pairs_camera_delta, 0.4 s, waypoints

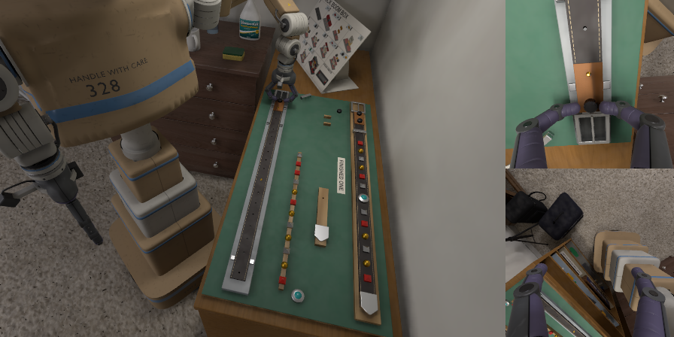R -358 95 613, -4 65 76, -64 -60 48, 126, tips 0 -74 146, 0 74 147. L 113 -275 1189, -4 65 76, -97 -21 12, 25, tips 0 21 130, 0 -21 131. Base. Camera 757, 4 -65 -76

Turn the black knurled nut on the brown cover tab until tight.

R: position x=+0 y=+0 z=+0 index index_x=+0 index_y=+0 index_z=+0 | L: position x=+0 y=+0 z=+1 rotation rx=+1.5 ry=-21.8 rz=-25.3 grip=+1 thumb thumb_x=+0 thumb_y=+0 thumb_z=+0 index index_x=+0 index_y=+0 index_z=+0 | base forward=+0 left=+0 turn_left=+0.0
